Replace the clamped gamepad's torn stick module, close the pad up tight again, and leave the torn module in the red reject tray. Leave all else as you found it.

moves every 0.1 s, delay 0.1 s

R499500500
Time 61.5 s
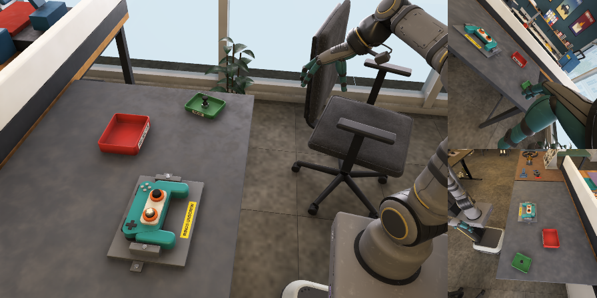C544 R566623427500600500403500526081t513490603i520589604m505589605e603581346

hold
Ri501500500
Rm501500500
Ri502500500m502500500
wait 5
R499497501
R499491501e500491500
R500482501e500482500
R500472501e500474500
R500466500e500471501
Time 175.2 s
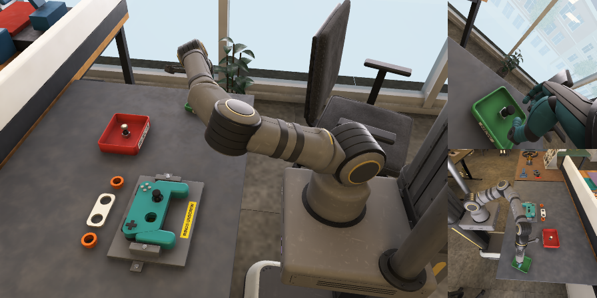C544 R490658467500600500537500593019t513517590i514561592m505536562e507607367

hold
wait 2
R499501501
R498503502
R497506504
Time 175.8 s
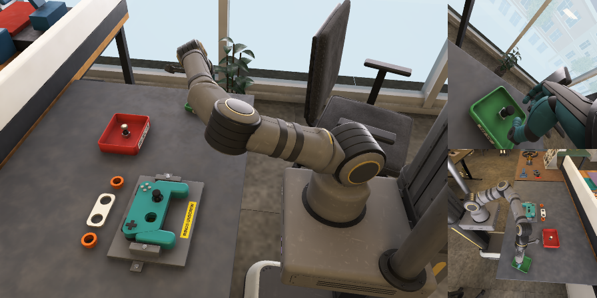C544 R490658468500600500538500592019t513517590i514561592m505536562e507607368

R497510505
R497513505
R498514504e496513503
R499514503e496515501
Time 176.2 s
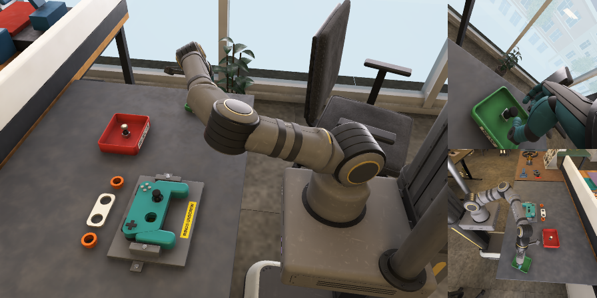C544 R489661469500600500538500592019t513517590i514561592m505536562e506609369

R500513502e496515500
R500511501
R500508500
R500505500
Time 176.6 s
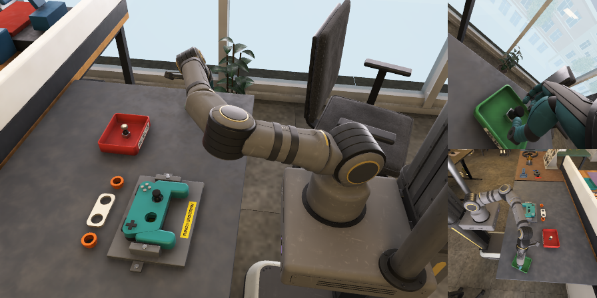C544 R489665470500600500538500592019t513517590i514561592m505536562e505613369

hold
hold
Rt501502501i500497500
Rt501505500i500495500
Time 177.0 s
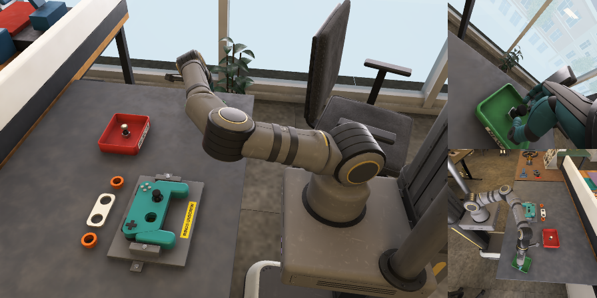C544 R489666469500600500538500592019t514517590i514561592m505536562e505613369

Ri500495500
Ri500495500
Rt500502500i501495500
Rt500502500i501495500
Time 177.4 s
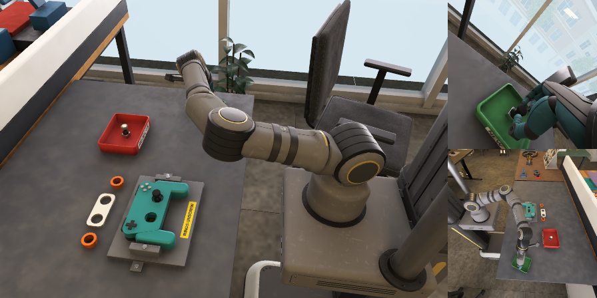C544 R489666469500600500538500592011t514522590i515554592m505536562e505613369

Rt500502500i500495500
Rt500503500i500495500
Rt500501500i500498499
Rt500505498i501495497m500500498
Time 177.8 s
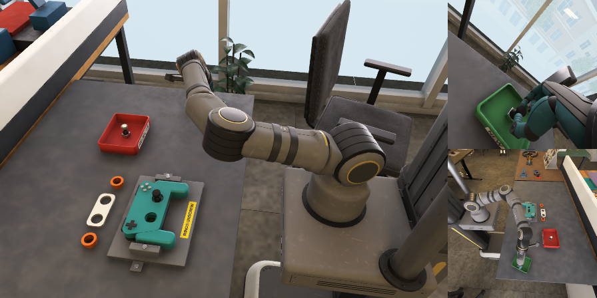C544 R489666469500600500538500592008t514523591i515551592m505536562e505613369

Rt501509496i502491494m500500497
Rt501510496
Rt501511496i502489495m500500497
hold
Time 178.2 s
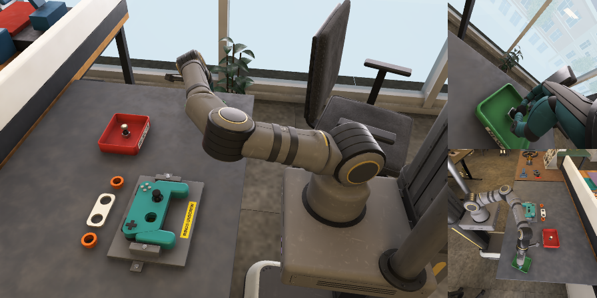C544 R489666469500600500538500592006t514525590i515550591m505536559e505613369

Rm500500497
hold
hold
R500495500m500500498
R500490500
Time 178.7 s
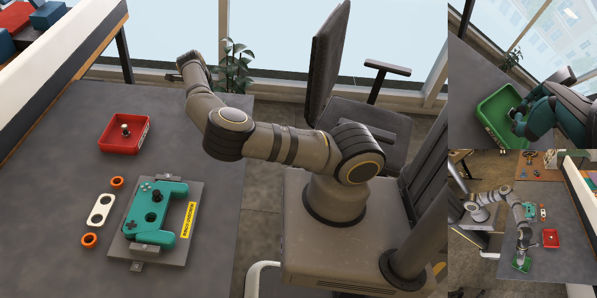C544 R489666469500600500538500592006t514525590i515550592m506536556e505613369

R500481500e503487500
R500475500m500501498
R500475501
R500478501
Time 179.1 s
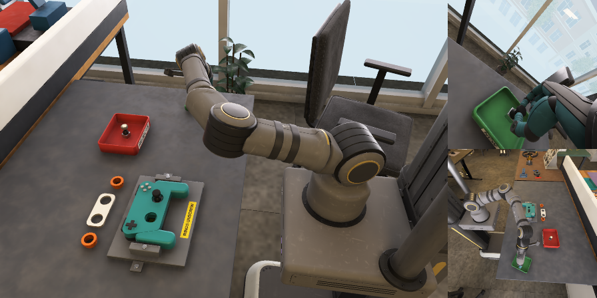C544 R489660469500600500538500593006t514525590i515550592m506537553e506609369

hold
R500492500
hold
hold
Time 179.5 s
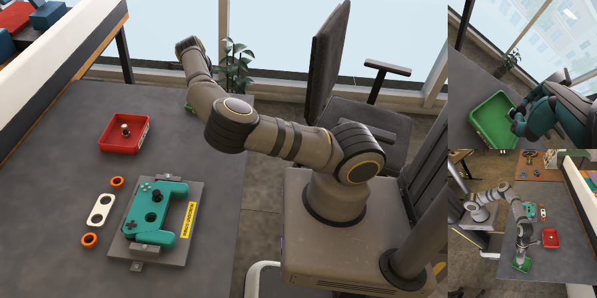C544 R489656469500600500538500592006t514525590i515550592m506537553e507608370

R500499500
hold
R500498499500499500500
R498493493500496500500
R496486483500491500500
R491479464500483500500
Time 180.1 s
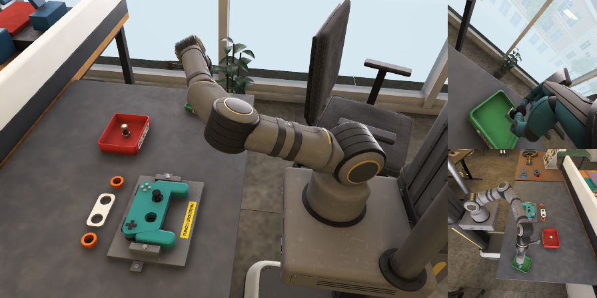C544 R489655468500600500536500593006t514525590i515550592m506537553e507606368

R487476446500474500500
R484482431500467499500
R483489423500463499500
R482496420500461499500
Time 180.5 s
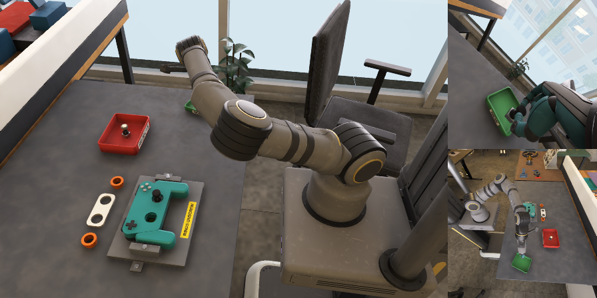C544 R485649453500600501510499599006t514525591i515550592m506537553e515596350

R482499418499461499500e553467449
R482500418499460500500e556469458
R481501417499460499500e558471467
R481501417499460500500e558471476
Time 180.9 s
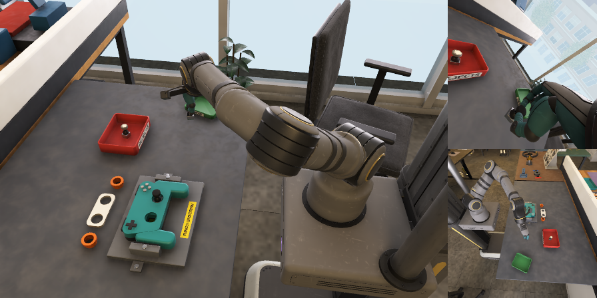C544 R479648428500600501469499595006t514525591i515550592m506537553e531587336

R481501417499460500500
R481501418499460500500
R481500418499460500500
R481500418500460499500
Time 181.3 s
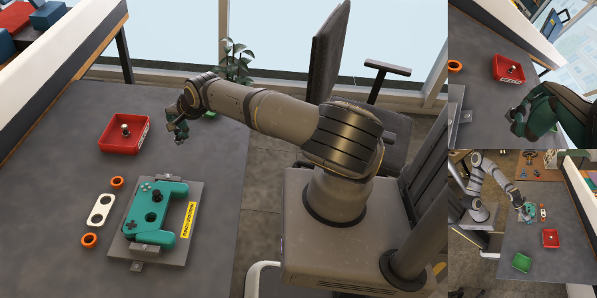C544 R473648402500600501433499574006t514525591i515550592m506537553e548578332

R480500418500460500500e535479514
R480500417499460500500e527481518
R480500418499460500500
R482499426499463500500
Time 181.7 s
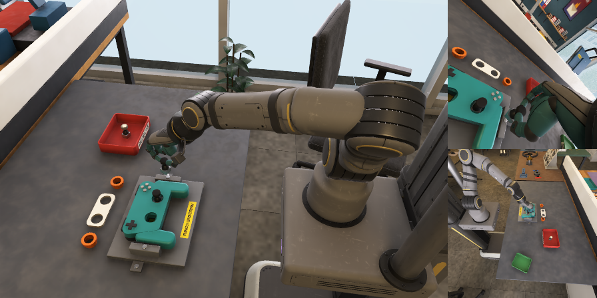C544 R468649377500600501408499540006t514525591i515550592m506537553e558573336

R485500436499468500500
R488504454499477500500
R492509472499486500500
R496513486
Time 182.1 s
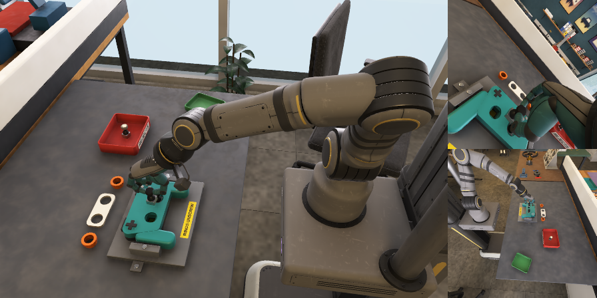C544 R463650358500600501400500509006t514525591i515550592m506537553e558569342

R498514495
hold
R499506501
Rt502511495i502490495
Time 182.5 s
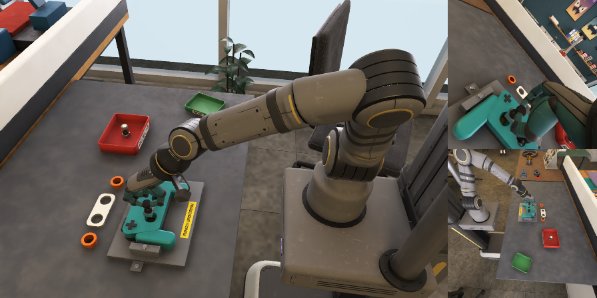C544 R463653356500600500400500505006t514525591i515550592m506537553e556569343

R500501501
hold
hold
R500501501
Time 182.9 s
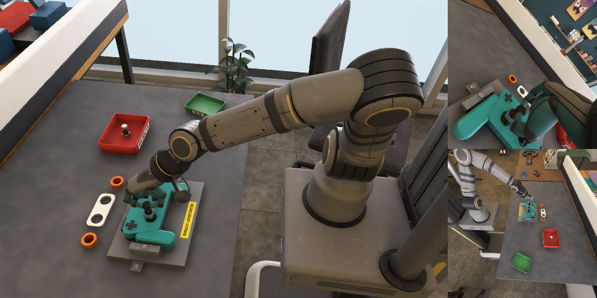C544 R463654356500600500400500505006t515525590i515550592m506537553e556569344

R500502502
R500505502
R500507502
R500509501
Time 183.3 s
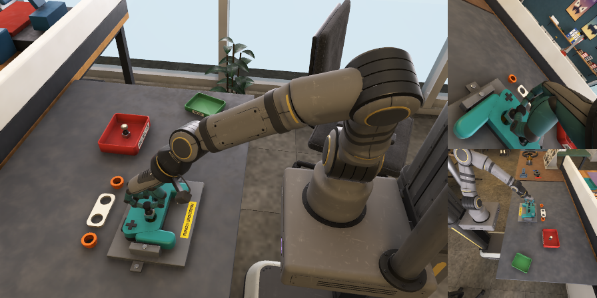C544 R463655356500600500400500505006t515525590i515550592m506537553e555569344

R500511501
R500512501
R500512501
R500512501
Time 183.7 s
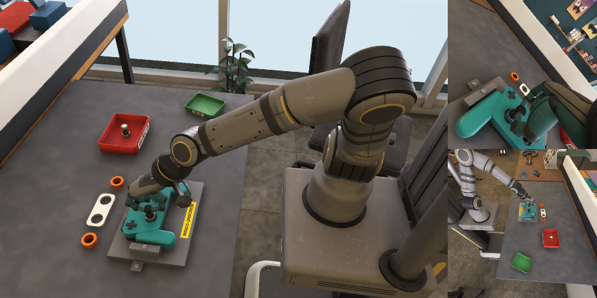C544 R463659356500600500400500505006t515525590i515550592m506537553e553569345

R500510501
R500508501
R500506501
hold
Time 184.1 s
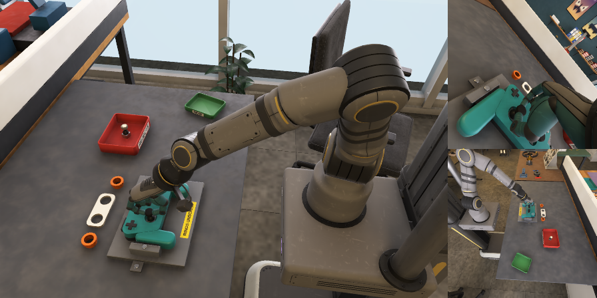C544 R463661356500600500400500505006t515525590i515550592m506537553e552569346

R499503501500499500500
hold
hold
hold
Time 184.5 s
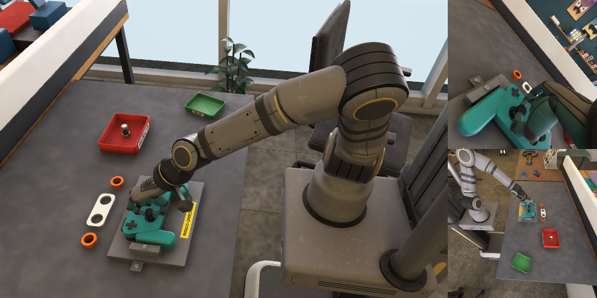C544 R463661356499600500400499504006t515525590i515550591m506537553e552569347

hold
R499500501
R500497501
hold
hold
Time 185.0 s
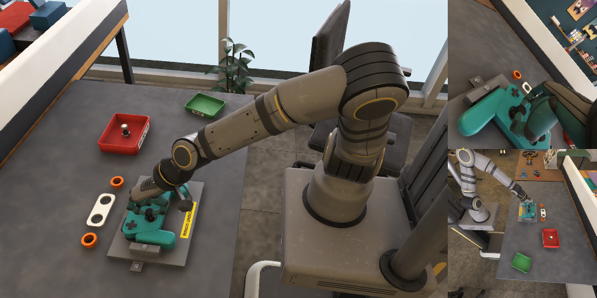C544 R463661356500600500400500504006t515525590i515550592m506537553e552569347

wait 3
Rt501505498i501495498
Rt500500499i500499500
Rt500499500i500501500
Rt500498500i500501500
Rt500498500i500502499
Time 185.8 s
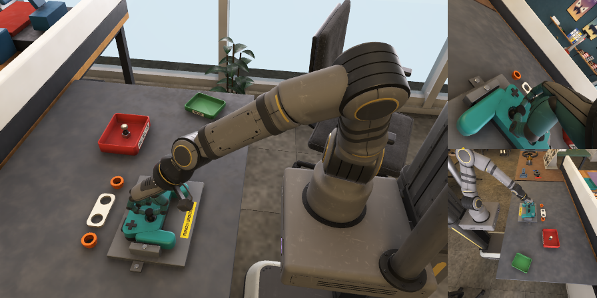C544 R463661356500600500400500504009t515523591i515552593m506537553e552569347

Rt500497499i500503499
Rt499492500i499510499m500499503
Ri499508500m500500505
Rt499497500m500500505
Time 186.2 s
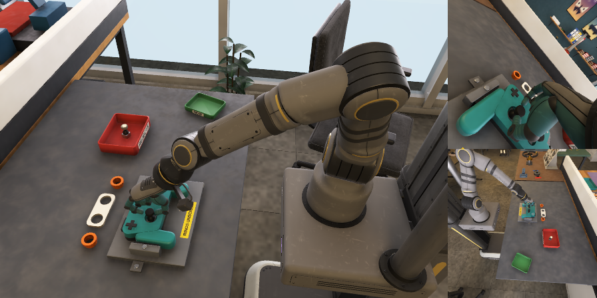C544 R463660356500600500400500504020t514516591i515560592m506537556e552569347

Rt499501500m500500505
Rm500500504
Ri499500500m500500503
Rm500500502
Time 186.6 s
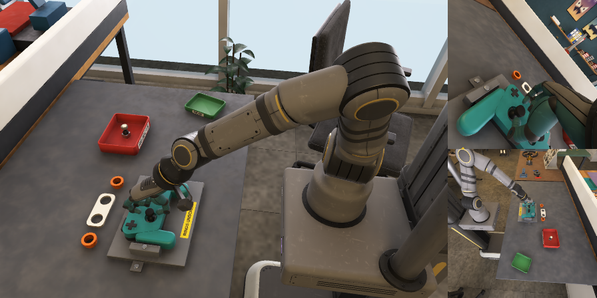C544 R463661356500600500400500504020t513517591i514561592m506537562e552569347

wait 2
R499492501
R499485501t500498500i500503500
R495478502500501500500t499493500i499508500
R488476505t499493500
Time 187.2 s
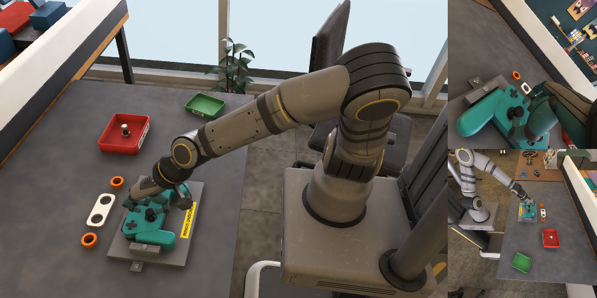C544 R463658356500600500400500504021t513516591i514563592m506537562e554569345

R470481511500503500500
R453489517500504500500
R436500523500506500500t500499500
R429511525500506500500
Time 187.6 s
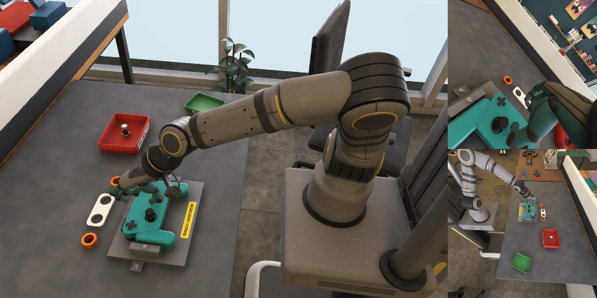C544 R454652359500600500400500507030t512510591i513569592m506537562e546573341

R433523524500506500500
R444531520499505500500
R463532514
R479528509
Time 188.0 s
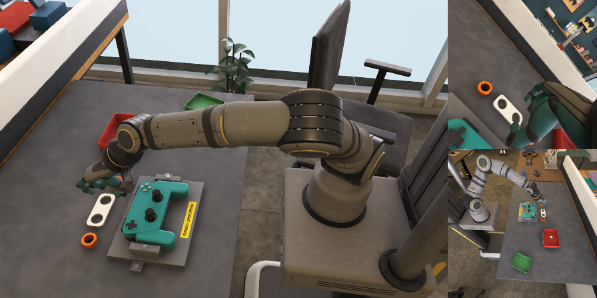C544 R434659366501600501401501513031t512510591i513569592m506537562e528586341

R491518505
R496510502
R499504501
hold
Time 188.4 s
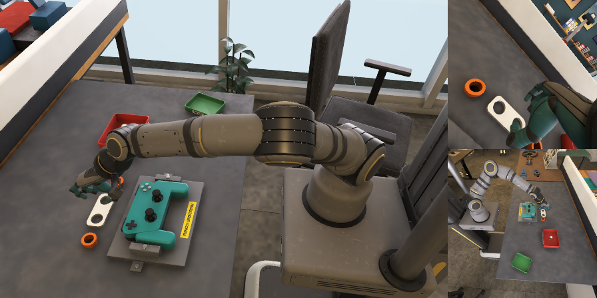C544 R431664367500600500401500514031t512510591i513569592m506537562e525589342

hold
hold
R500501501
R500504501
R499508501
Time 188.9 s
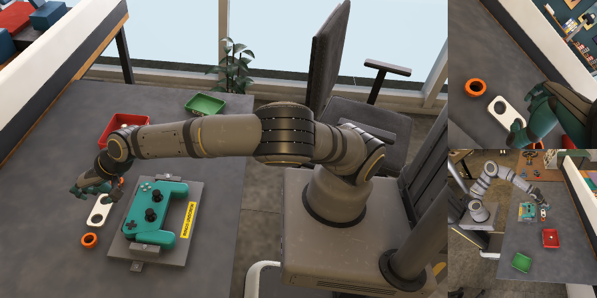C544 R431665367500600500401500514031t512510591i513569592m506537562e525589342

R499512501
R499515501e495507498
R500518501e495510495
R501519501e495512493
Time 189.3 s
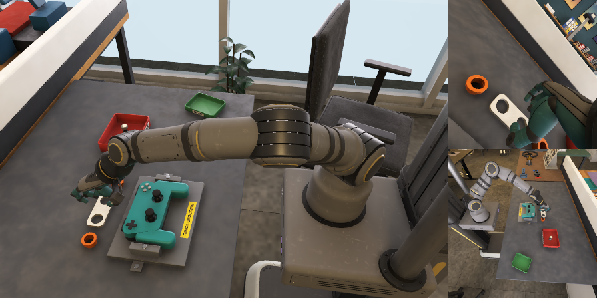C544 R430669367500600500401500514031t512510591i513569592m506537562e524590341

R501517501e495512494
R500514501e496511494
R500510501e497509495
hold
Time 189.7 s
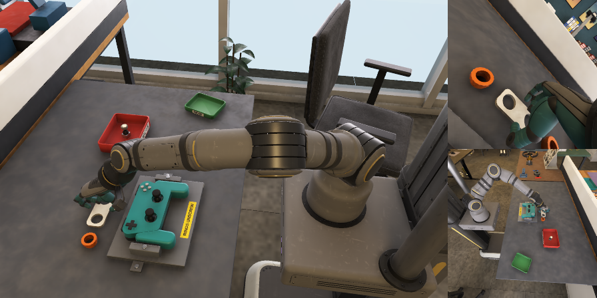C544 R431674367500600500401500514031t512510591i513569592m506537562e522594339

hold
R500501501
Rt500502500i500497500
Rt501504500i501495500
hold
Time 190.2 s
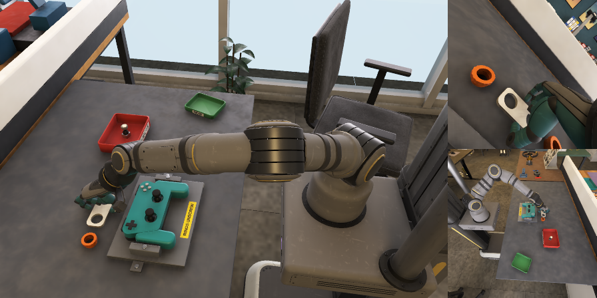C544 R430675368500600500401500514029t512510591i513568592m506537562e522595339

Rt501505500i501495500
Ri501495500
Rt500501500i500499500
Rt500501499i500498499m500500499
Rt500503499i500496499m500500497
hold
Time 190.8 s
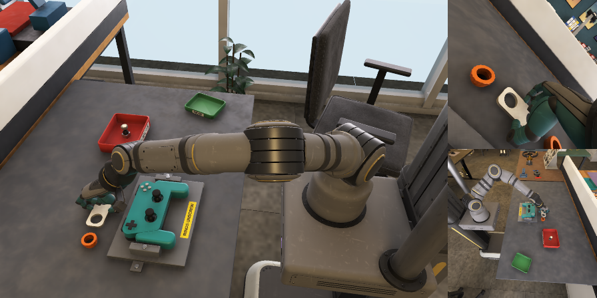C544 R430675368500600500401500514024t513514591i514563591m506537561e522595339

Rt500504499i500495499m500500497
R500498501m500500497
R500497501
R500494501m500500497
R500490501
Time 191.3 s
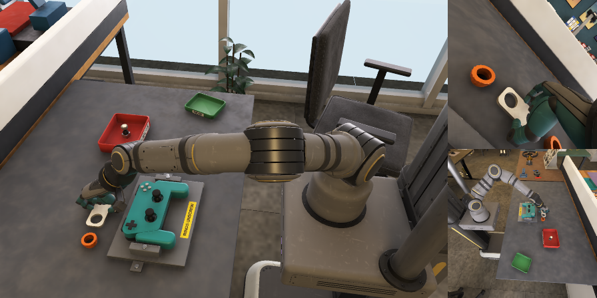C544 R430674368500600500401500514023t513515590i514563591m506537557e522594339

R500487500
R500485501i501495499m500501498
R500483501
R500483501
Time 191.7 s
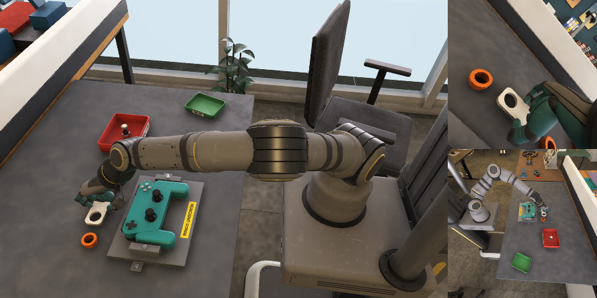C544 R430671368500600500401500514023t513515590i514563591m506537554e523593339

R500484501
R500486501
R500489500
R500492500
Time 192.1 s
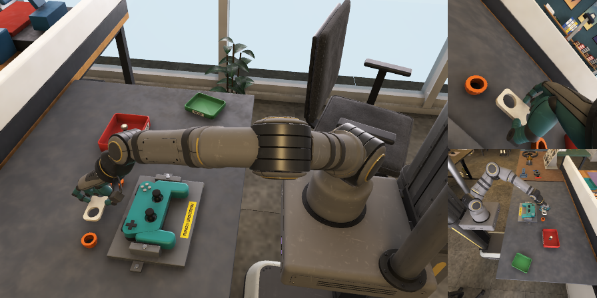C544 R430666368500600500401500514023t513515590i514563591m506538554e525592338

R500494501
hold
hold
hold
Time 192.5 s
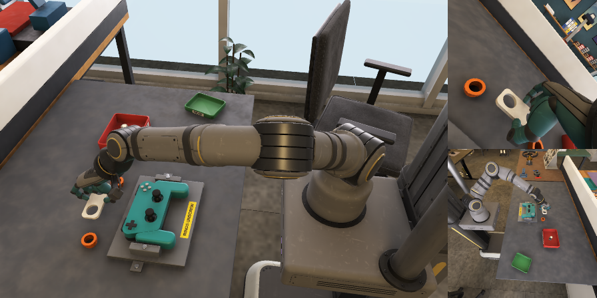C544 R430664368500600500401500514023t513515590i514563591m506538554e525592338

hold
hold
R500493501
R501486501
R504475500
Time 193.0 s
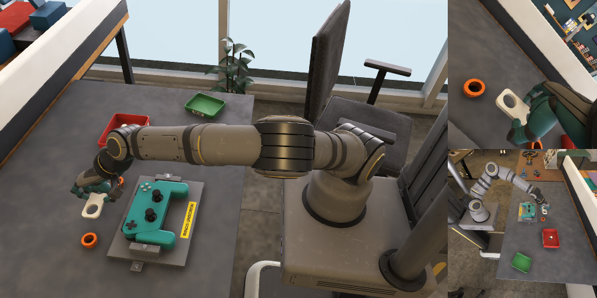C544 R430663368500600500401500514023t513515590i514563591m506538554e525591338

R510469499
R523470497
R537476495
R551485493500499500500
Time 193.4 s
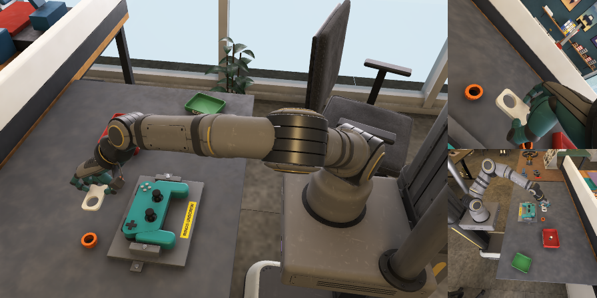C544 R436654367500600500401500514023t513515590i514563591m506538554e532585337

R560493492
R565499492
R564503492
R553505493
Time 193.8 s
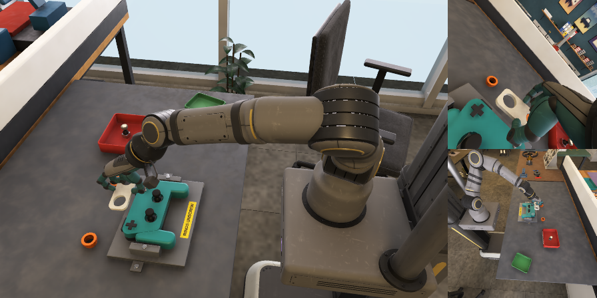C544 R454652364499600500401499514023t513515590i514563591m506538554e548575337

R539506495
R523505498
hold
R505501501
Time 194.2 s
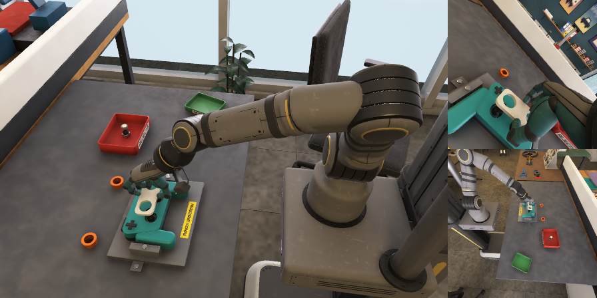C544 R464654363499600500401499514023t513515590i514563591m506538554e556571339

hold
hold
hold
R499501501
R499502501
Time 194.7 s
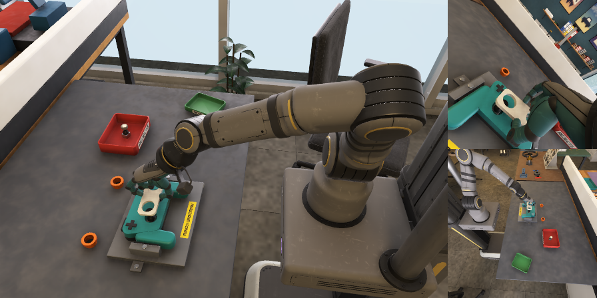C544 R464654363500600500401500513023t513515590i514563591m506538554e556571339

R500505501
R500508501500501500500
R501512501
R500514501
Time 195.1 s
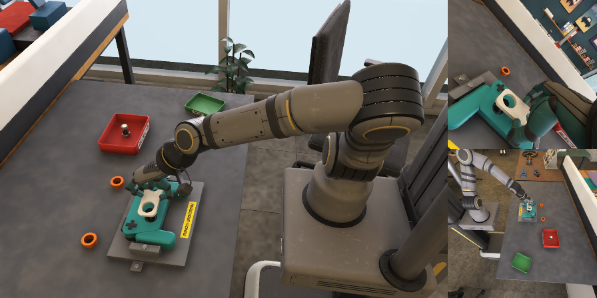C544 R464656363500600500401500514023t513515590i514563591m506538554e555571339

R500515501
R500516501
R500515501
R500513501
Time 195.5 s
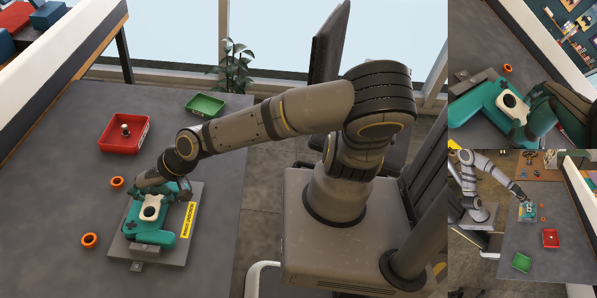C544 R464660363500600500401500514023t513515590i514563591m506538554e553571341

R500510500
R499507500
hold
hold
